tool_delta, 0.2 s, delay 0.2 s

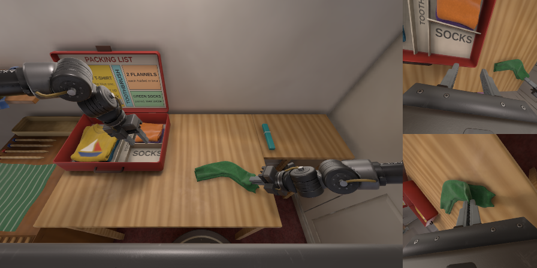R 216 639 255, -51 79 33, 67 61 -43, 3. L -242 499 358, 24 97 4, 97 -24 -1, 50. Base. Head 0 52. Camera 691, 0 79 62, 100 0 0

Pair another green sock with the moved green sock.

R494528504505504505502 L500500500 B500500500
